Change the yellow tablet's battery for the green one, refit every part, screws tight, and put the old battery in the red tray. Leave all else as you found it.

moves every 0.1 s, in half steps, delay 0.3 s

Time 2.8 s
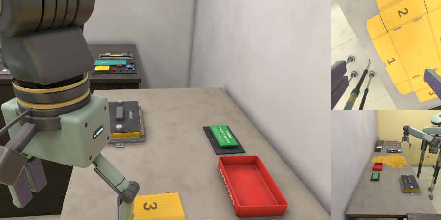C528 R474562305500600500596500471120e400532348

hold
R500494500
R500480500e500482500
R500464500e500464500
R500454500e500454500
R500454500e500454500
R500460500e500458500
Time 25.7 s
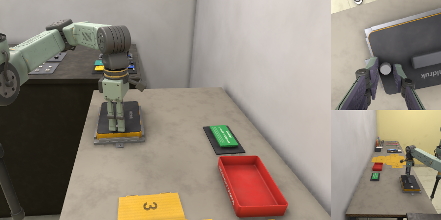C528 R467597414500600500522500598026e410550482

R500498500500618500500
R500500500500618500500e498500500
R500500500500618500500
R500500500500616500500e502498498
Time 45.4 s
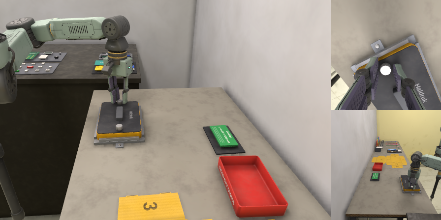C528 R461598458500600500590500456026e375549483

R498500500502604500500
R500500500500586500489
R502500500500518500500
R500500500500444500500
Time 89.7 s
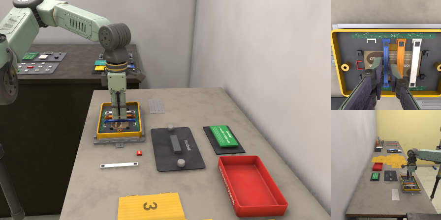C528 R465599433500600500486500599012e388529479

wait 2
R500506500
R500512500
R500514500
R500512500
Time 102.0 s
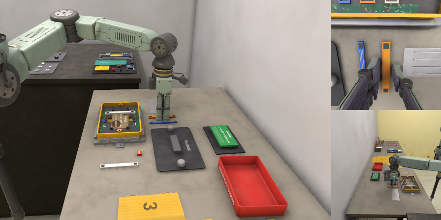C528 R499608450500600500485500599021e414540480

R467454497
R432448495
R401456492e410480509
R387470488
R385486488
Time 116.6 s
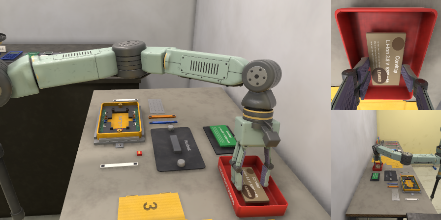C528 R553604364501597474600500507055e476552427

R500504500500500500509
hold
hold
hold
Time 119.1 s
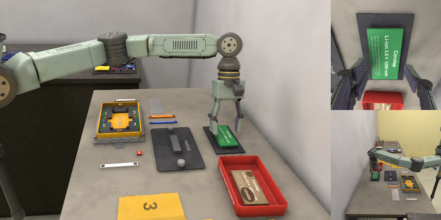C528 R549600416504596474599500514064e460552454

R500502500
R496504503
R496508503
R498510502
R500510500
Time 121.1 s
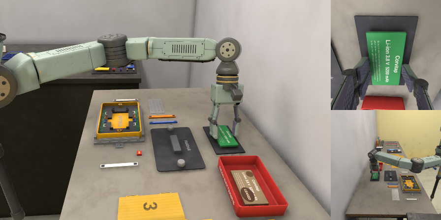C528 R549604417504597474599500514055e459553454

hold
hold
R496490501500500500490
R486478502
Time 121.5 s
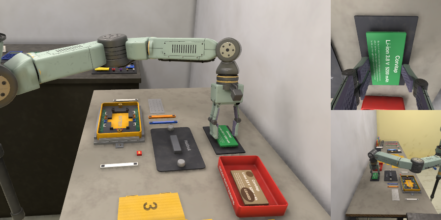C528 R549604417504597474599500514055e459553454

R459472509
R430474518
R404478522
R390482524
R386486525
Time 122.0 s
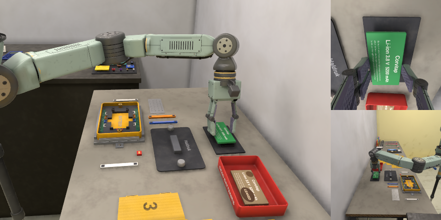C528 R545600417504597475599500514055e456552458

R385488525
R385490525
R383490525
R385492525
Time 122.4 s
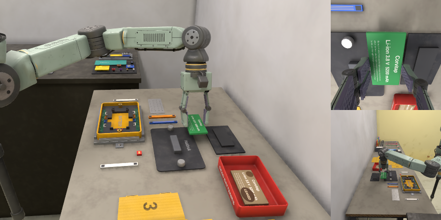C528 R522597422505597475599499515055e437550472

R385494525
R386496525
R386500525
R394502523
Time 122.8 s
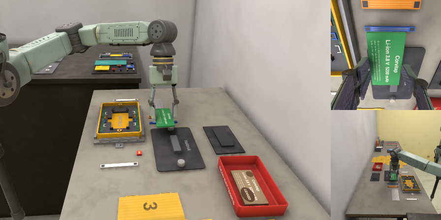C528 R498595428505597475599499515055e415551481

R406508521
R436514515
R462518506
R484516503
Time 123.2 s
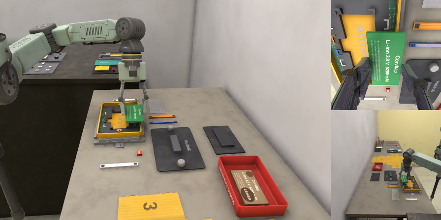C528 R474595433504597474599499515055e390553485

R496512503
hold
R500502500
hold
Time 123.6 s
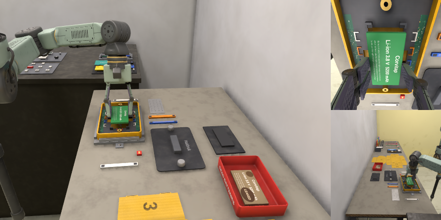C528 R464598435504597474599500514055e380557484

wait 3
R500500500
R500502500
R500504500
R500504500
R500504500
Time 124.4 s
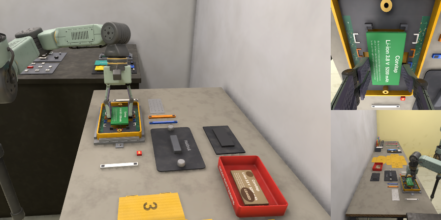C528 R464599435504597474599500514055e380557484

R500504500
R500506500
R500506500
R500506500
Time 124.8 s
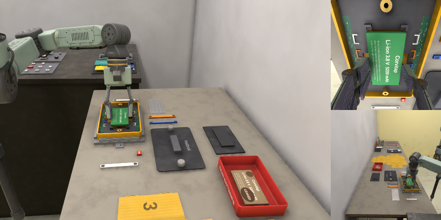C528 R464600435503597474599500514055e380558484

R500504500
R500504500
R500506500
R500506500
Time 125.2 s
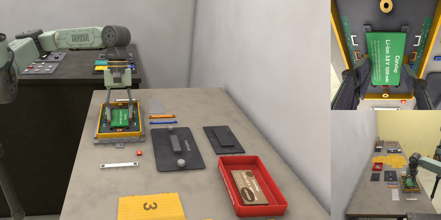C528 R464601435503597474599500514055e380558484

R500504500
R500504500
R500504500
R500504500
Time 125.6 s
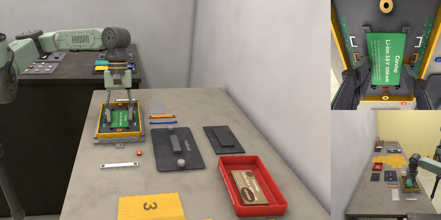C528 R464603435503597474599500514055e380559484

hold
hold
R500500500500500500510
R500500500500500500503
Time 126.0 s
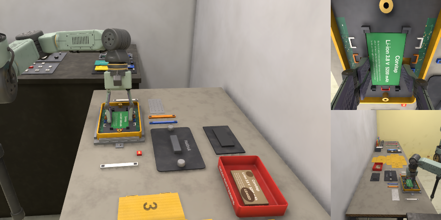C528 R464604435503597474599500514055e380559484

hold
hold
hold
hold
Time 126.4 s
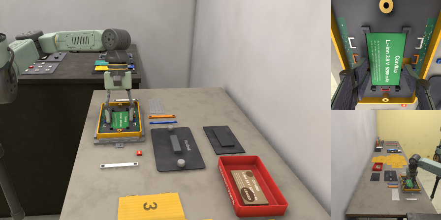C528 R464604435504597474599500514058e379559484

hold
R500488500
R500474502500498500462
R499462508502492500500
R499458520504482499500
R499468543507458503500
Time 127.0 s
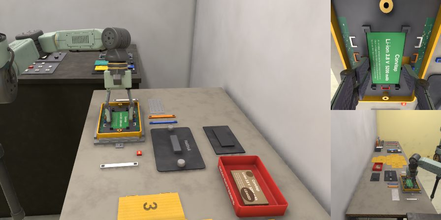C528 R464602435504597474599500515058e380559484

R499484567511434504500
R497496580511424506500
R498500585511418508500
R498504585510418509500
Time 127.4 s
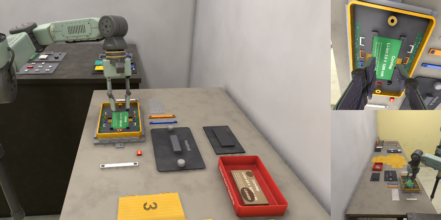C528 R464594441508598479593500536031e377553483

R498508585510416511500
R495510584508418513500
R495514584506418513500
R496520576502424512500
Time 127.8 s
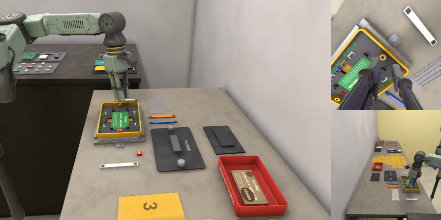C528 R464595460510599493555501583020e369545481

R496524565502434510500
R499532543501458508500
R499536518503482504500
R501528504
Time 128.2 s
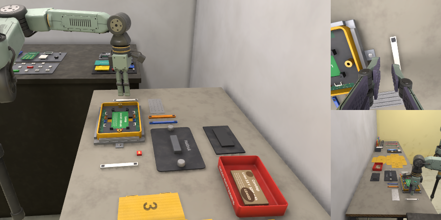C528 R463598477502600499500501600020e370538480

R500514500500500500500
R500506500500500500500
hold
hold
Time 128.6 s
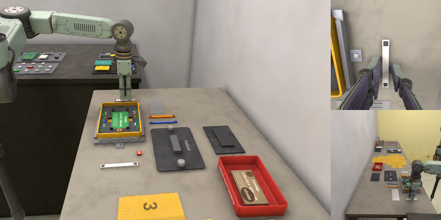C528 R463605481500600500486500599020e372539480

hold
R500504498
R500510498
R500512500
R500510500
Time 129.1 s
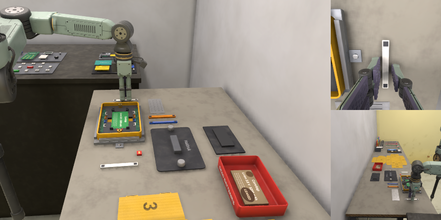C528 R463605481500600500486500599020e372540480

R500508500
hold
hold
R500500500500500500480
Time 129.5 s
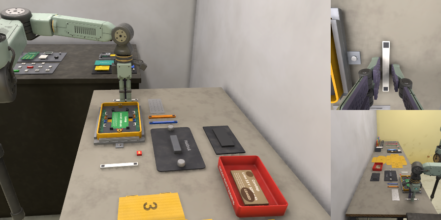C528 R462607481500600500486500599020e372541481

hold
hold
hold
hold
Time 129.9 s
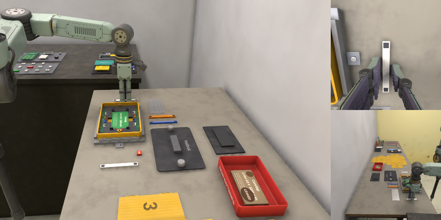C528 R462608481500600500486500599017e372541481

hold
hold
hold
hold
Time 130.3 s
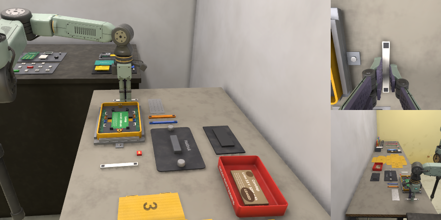C528 R462608481500600500486500599011e372541481

hold
R500486498
R500470490
R499456460
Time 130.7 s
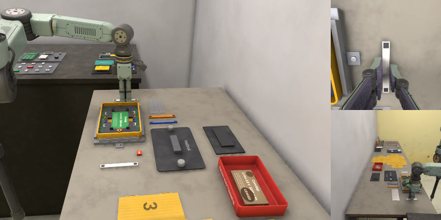C528 R462608481500600500486500599011e372541481

R500454427
R500458403
R500468391
R500486391
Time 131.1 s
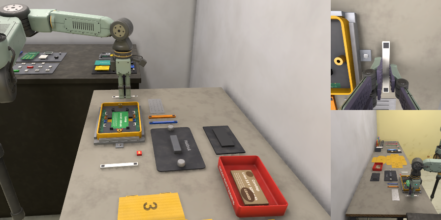C528 R462601475500600500486500599011e372538480

R500502401
R500518435
R501530469
R501526492
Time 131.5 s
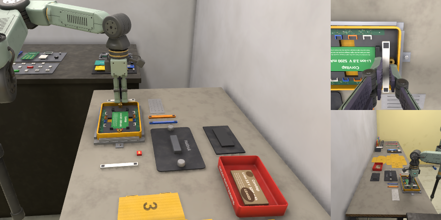C528 R463596453500600501486499599011e376531479

R502516500
hold
R500502500
hold
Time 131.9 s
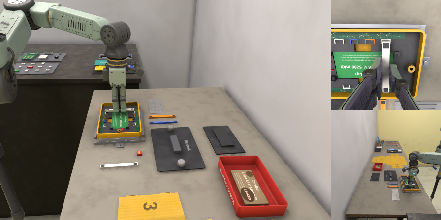C528 R463600446500600500486500599011e379531479

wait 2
R500502500e498508502
R500504500
R500506498
R500508498
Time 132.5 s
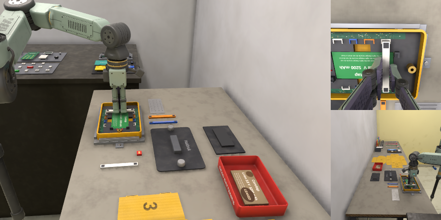C528 R463601446500600500486500599011e379532479

R500510500
R500512500
R500514500
R500520500
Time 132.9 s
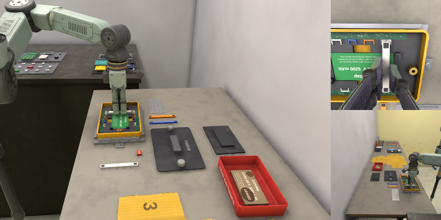C528 R463603446500600500486500599011e379533480

R500524500
R500526500
hold
hold
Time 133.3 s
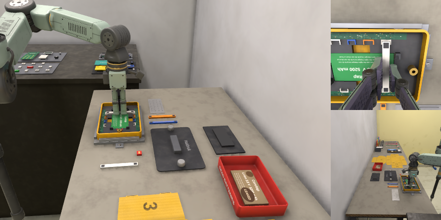C528 R463603446500600500486500599011e379533480

R500516500
R500508500
R500502500
R500498500
R500496500
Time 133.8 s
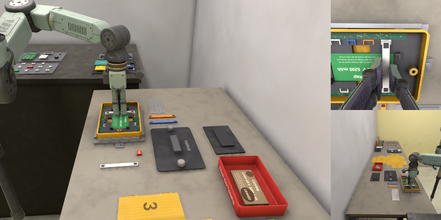C528 R463603446500600500486500599011e379533480

hold
hold
R500498500500500500510
R500500500500500500504
hold
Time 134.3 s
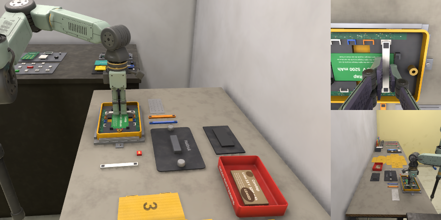C528 R463603446500600500486500599011e379533480

hold
hold
hold
R500490500
R502478500500500500506
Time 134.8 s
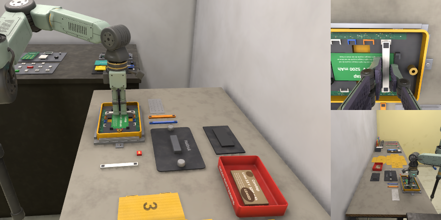C528 R463603446500600500486500599015e379533480

R512468500
R527466504
R560476506
R586492508
R603508512
